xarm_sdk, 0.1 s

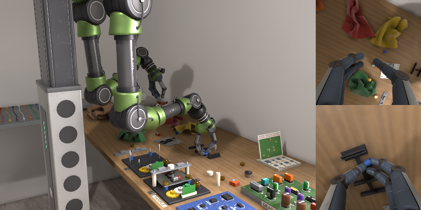R 464 -132 821, 1 1 -100, -97 26 0, 2, tips 0 -12 145, 12 13 147, -12 1 145. L 467 289 1005, 27 5 -96, 29 -96 3, 20, tips 0 20 146, 12 -18 147, -12 -18 147. Base. Camera -327 -1188 1330, 46 86 -22, 88 -47 -2
right.set_servo_cartesian([463.8, -131.6, 820.8, -179.8, 0.7, -105.0])
right.set_gripper_position(16)
right.move_thumb(0.0, -12.3, 144.8)
right.move_index(11.5, 12.9, 146.6)
right.move_middle(-11.5, 1.5, 144.8)
left.set_servo_cartesian([467.1, 289.5, 1004.9, 178.1, -16.0, 17.2])
left.set_gripper_position(138)
left.move_thumb(0.0, 19.7, 145.8)
left.move_index(11.5, -17.9, 147.0)
left.move_middle(-11.5, -17.9, 147.0)
base.move(0.0, 0.0, 0.0)

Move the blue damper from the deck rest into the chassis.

right.set_servo_cartesian([450.8, -133.8, 820.2, -179.8, 0.7, -105.0])
right.set_gripper_position(3)
right.move_thumb(0.0, -9.8, 144.0)
right.move_index(11.5, 8.9, 145.4)
right.move_middle(-11.5, 2.0, 145.0)
left.set_servo_cartesian([466.9, 289.4, 1005.0, 178.2, -16.0, 17.2])
left.set_gripper_position(137)
left.move_thumb(0.0, 19.4, 145.7)
left.move_index(11.5, -17.8, 147.0)
left.move_middle(-11.5, -18.0, 147.0)
base.move(0.1, -0.1, 0.0)
